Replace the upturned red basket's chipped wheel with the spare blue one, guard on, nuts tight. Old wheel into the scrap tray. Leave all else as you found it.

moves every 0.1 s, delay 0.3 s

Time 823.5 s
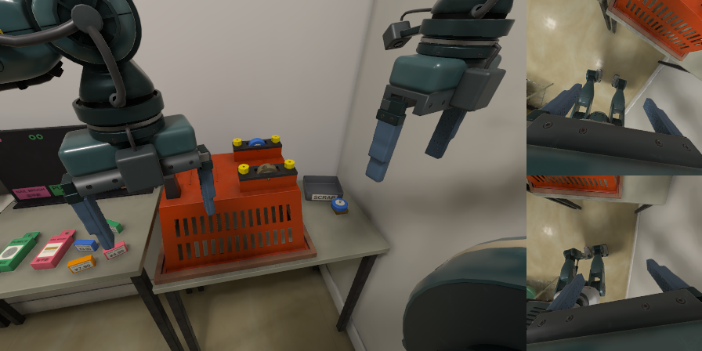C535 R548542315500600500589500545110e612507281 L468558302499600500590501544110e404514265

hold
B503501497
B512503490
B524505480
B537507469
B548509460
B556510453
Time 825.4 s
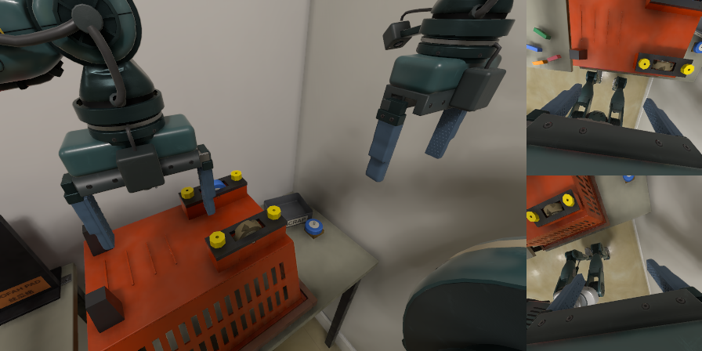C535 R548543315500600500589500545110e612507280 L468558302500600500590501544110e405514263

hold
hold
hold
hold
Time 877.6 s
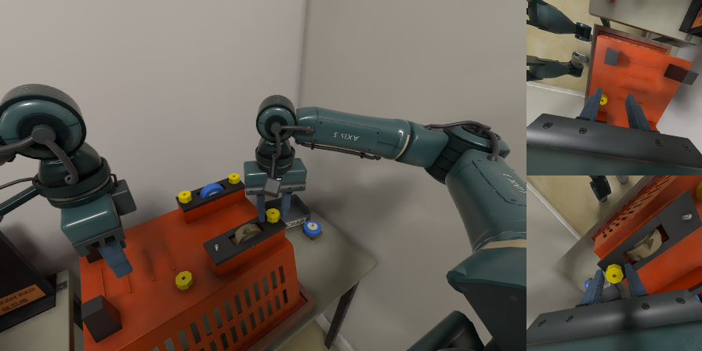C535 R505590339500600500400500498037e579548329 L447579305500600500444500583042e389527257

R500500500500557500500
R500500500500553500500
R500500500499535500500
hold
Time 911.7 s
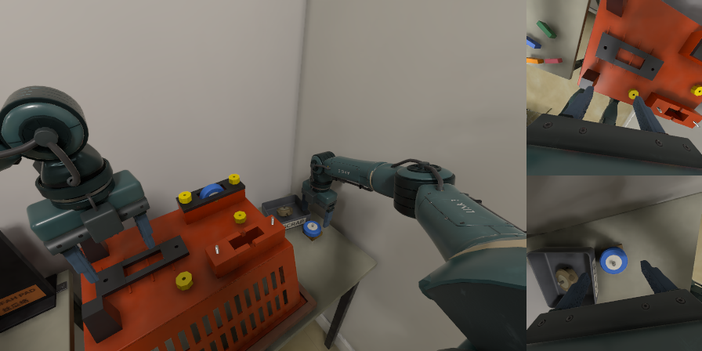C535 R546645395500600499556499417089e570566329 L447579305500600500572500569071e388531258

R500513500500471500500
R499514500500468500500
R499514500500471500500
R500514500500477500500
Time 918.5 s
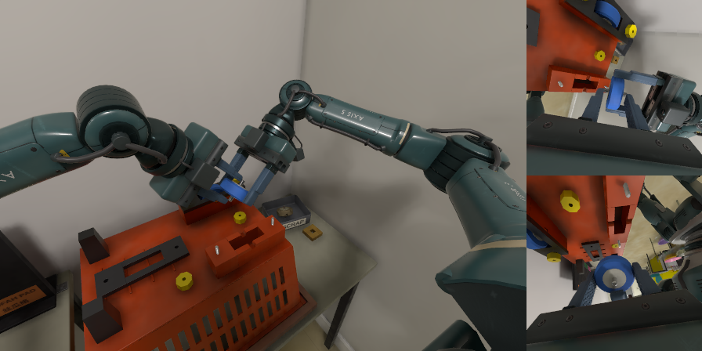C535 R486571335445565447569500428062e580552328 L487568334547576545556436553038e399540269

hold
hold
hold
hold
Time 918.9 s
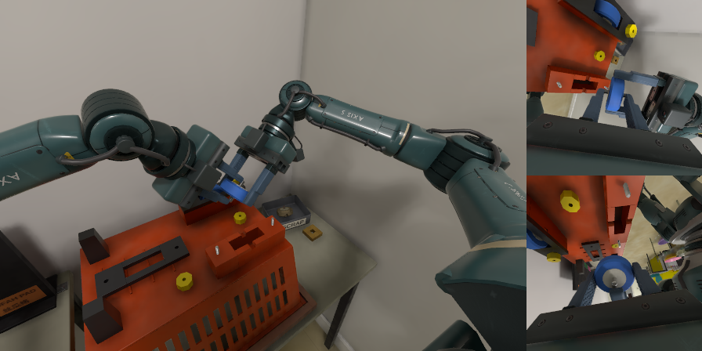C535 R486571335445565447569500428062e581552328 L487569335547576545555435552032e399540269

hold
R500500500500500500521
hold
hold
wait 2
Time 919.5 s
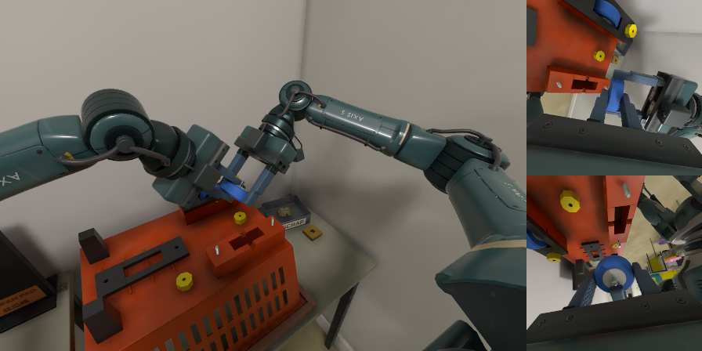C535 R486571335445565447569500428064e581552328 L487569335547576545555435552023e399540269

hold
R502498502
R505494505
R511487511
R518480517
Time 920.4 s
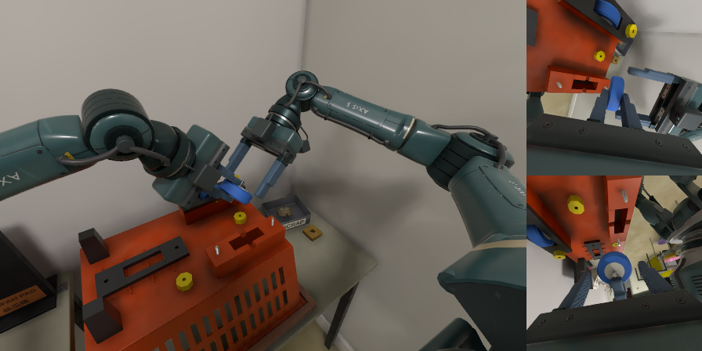C535 R491567340445565447569500428083e581550328 L487569335547576545555435552023e399540269

R538517537523482489500e494487503 L504505498486475501500e510492506
R538518538523481489500 L504507497482470501500e525483513
R537517539523481489500 L504507497481468502500
R537516539523481489500 L505506496481467502500
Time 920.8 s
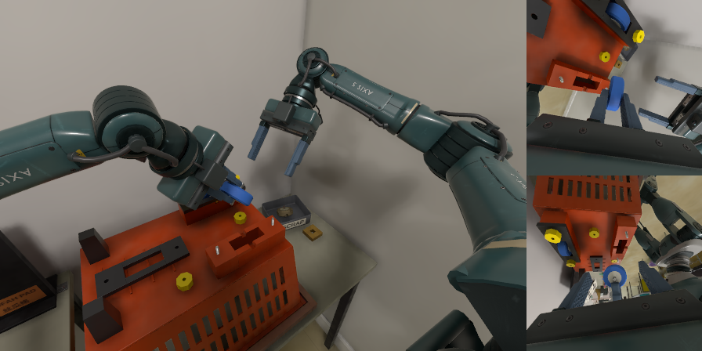C535 R505566353461580454581506442083e579546329 L487570334539581545547441565023e402538271

R536516538523482489500 L505507495481466502500
R533514535521483490500 L505507495481467502500
R526511529517486492500 L506506494481467502500
R518507520512491494500 L506506494481467501500
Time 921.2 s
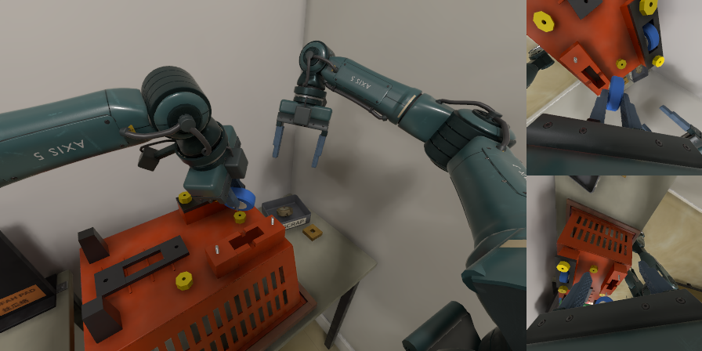C535 R521573369484596475594507468083e578542329 L489572333518592535512463592023e414531276

R509503511507495497500 L505508494483470501500
R503501504 L504513496487476501500
L503516497491484501500
L502517499
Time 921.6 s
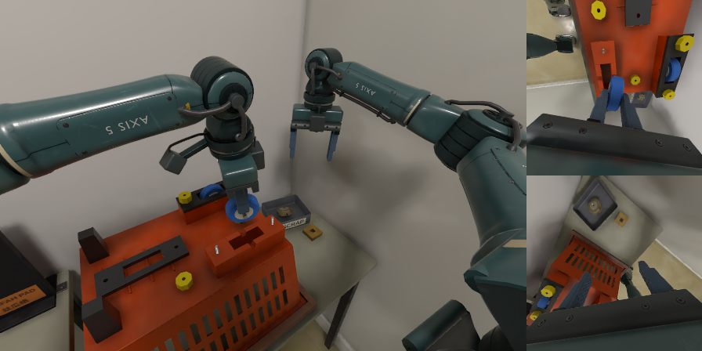C535 R531577380498600496599502487083e581542328 L491575331504599516473486595023e427528280

R500500500 L501513500
L500506500500500500500
hold
hold
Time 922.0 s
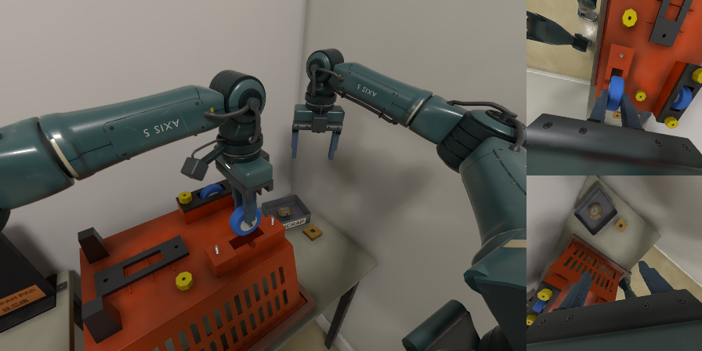C535 R533578382500600500599500490083e582542328 L492581329500600499445501583023e434532282

hold
L500501500
L500503500
L500505500501500500500
L499505500
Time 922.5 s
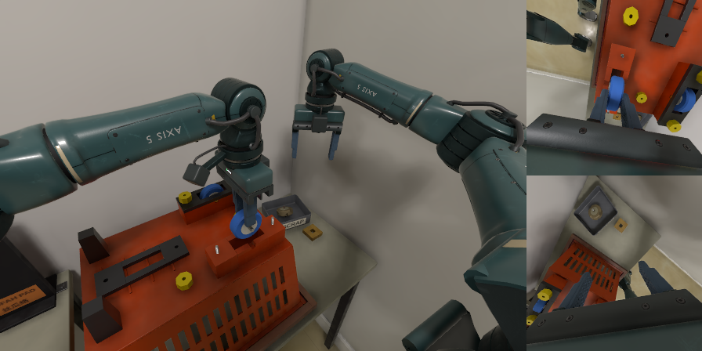C535 R533578382500600500599500489083e582542328 L492583329500600499445501583023e434532282

L499505499
L500505499
L500506500
L500506500
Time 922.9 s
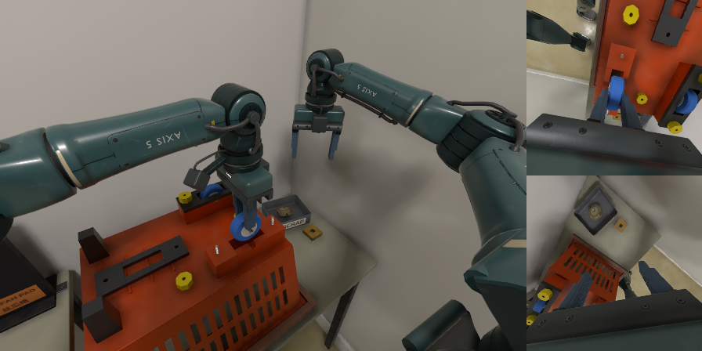C535 R533578382500600500599500489083e582542328 L492584329500600500445500583023e433533282

L500506500
L500505500
L500505500
L500505500
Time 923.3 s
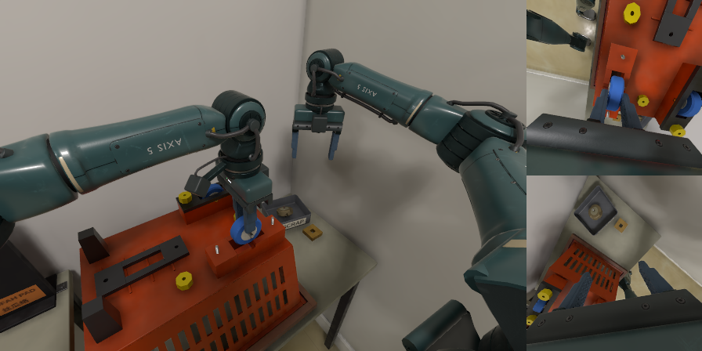C535 R533578382500600500599500489083e582542328 L492587329500600500445500584023e433534282

L500506500
L500506500
L500506500
L500505500
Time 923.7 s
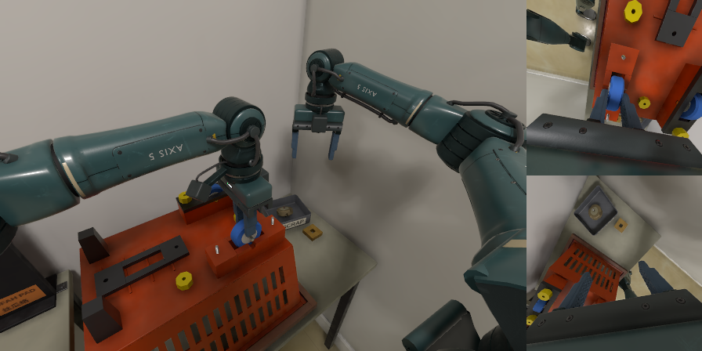C535 R533578382500600500599500489083e582542328 L492589329500600500445500584023e432535283

L500505500
L500506500
L500506500
L500506500
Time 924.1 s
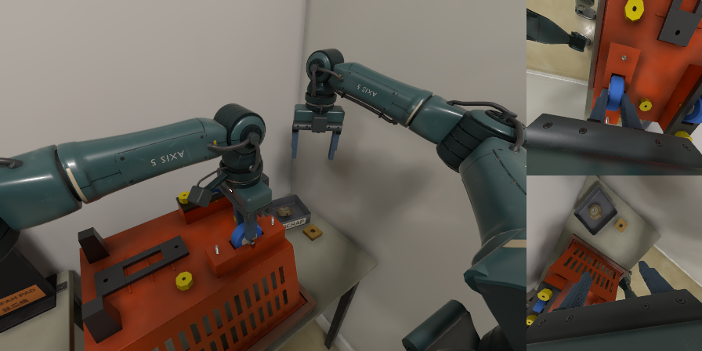C535 R533578382500600500599500489083e582542328 L492591329500600500445500583023e432537283

L500505500
L500505500
hold
L500500500
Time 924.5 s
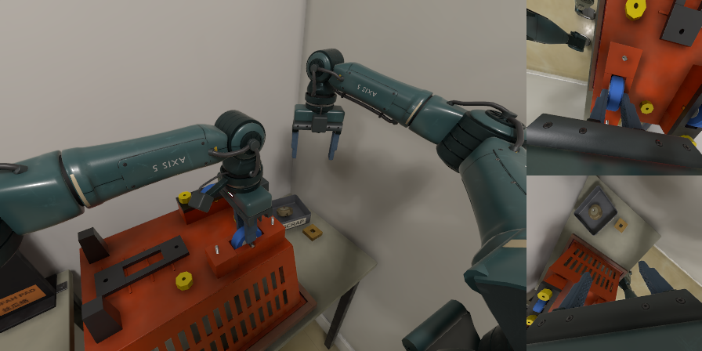C535 R533578382500600500599500489083e582542328 L492594329500600500445500584023e432538283

hold
hold
hold
hold
hold
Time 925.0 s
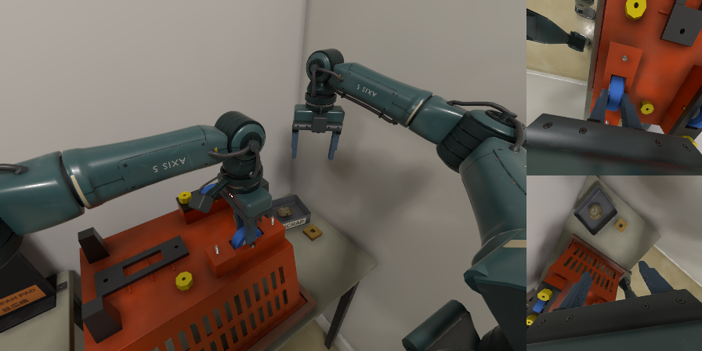C535 R533578382500600500599500489083e582542328 L492594329500600500445500583023e432538283

L500500500500500500513
hold
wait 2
L500499500
L500494500
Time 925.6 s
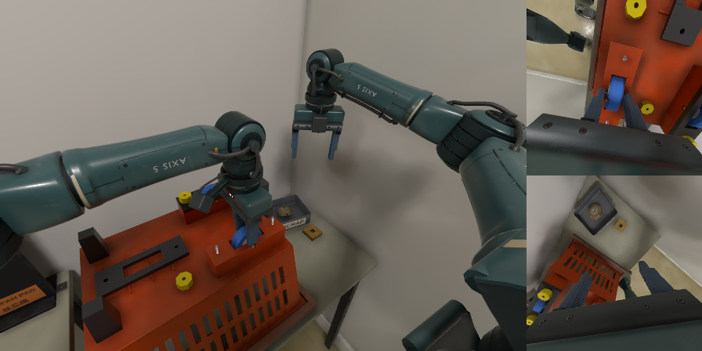C535 R533578382500600500599500489083e582542328 L492594329500600500445500584034e432538283

L500488500
L500483500
L497480499500500500540
L485480497500500500540
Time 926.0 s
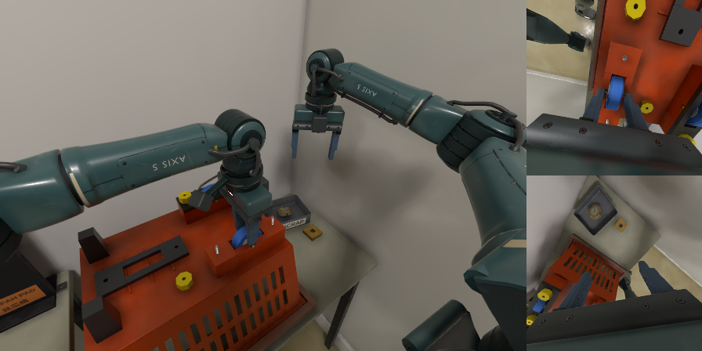C535 R533578382500600500599500489083e582542328 L492593329500600500445500584036e432538283

L471483495500500500540
L458491492500500500538
L452498491
L449502490
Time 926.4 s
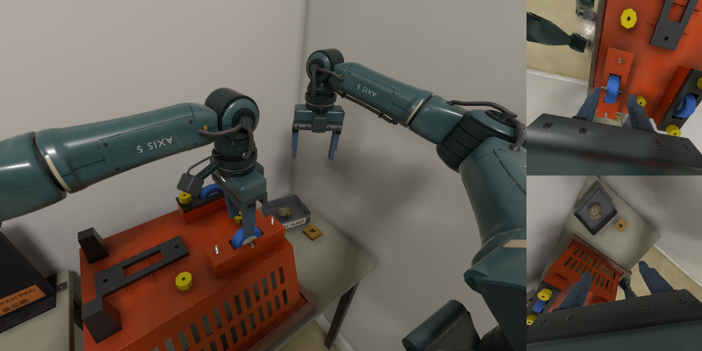C535 R533578382499600500599500489083e582542328 L490586329500600501445500583048e430534282

L448503490
L448502490
L449502490
L453502491
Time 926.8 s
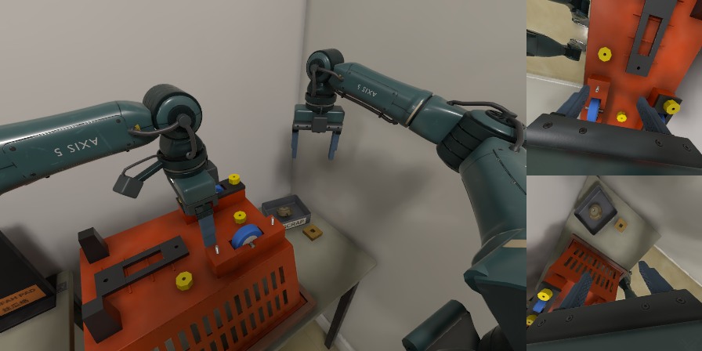C535 R533578382499600500599500489083e582542328 L468584325500600501445499583086e413533276

L460502492
L471501495499500501500
L482500497
L492500499
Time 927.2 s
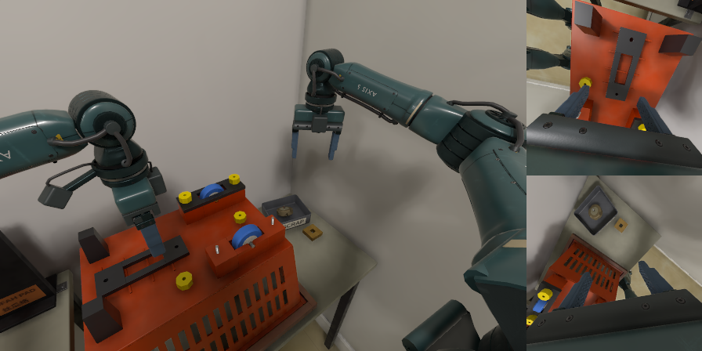C535 R533578382500600500599500489083e582542328 L450584322501600501445500583086e398534267

hold
hold
hold
hold
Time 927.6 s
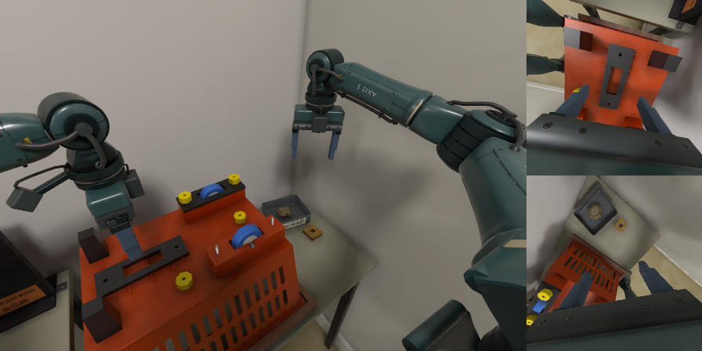C535 R533578382500600500599500489083e582542328 L441585321500600500445500584086e393535263

hold
hold
hold
hold
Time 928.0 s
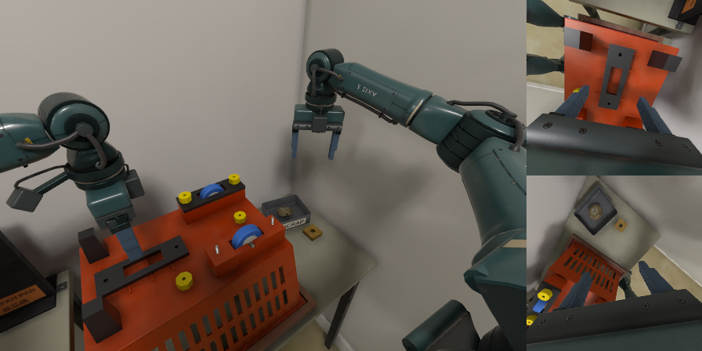C535 R533578382500600500599500489083e582542328 L441585321500600500445500583086e393535263

hold
hold
hold
hold
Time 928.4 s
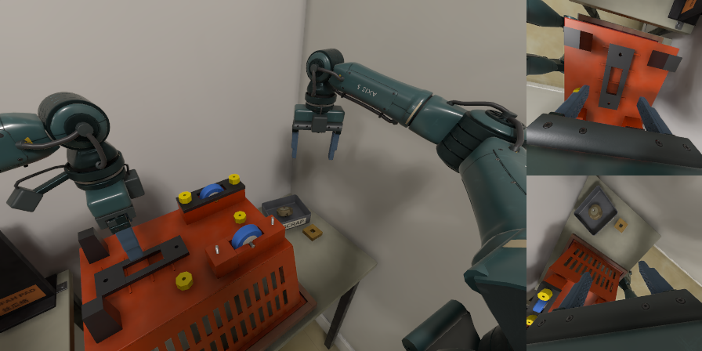C535 R533578382500600500599500489083e582542328 L441585321500600500445500583086e393535263

hold
hold
hold
hold
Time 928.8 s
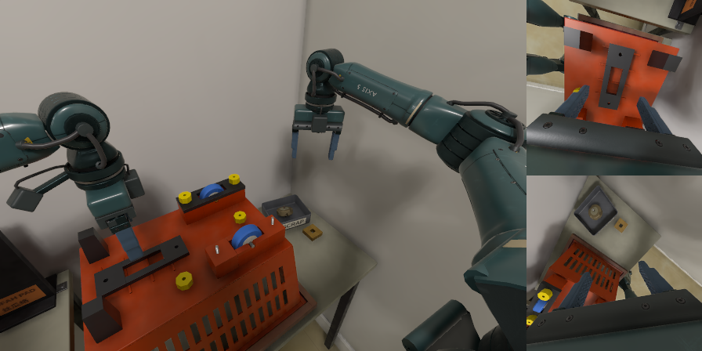C535 R533578382500600500599500489083e582542328 L441585321500600500445500583086e393535263

hold
hold
hold
hold
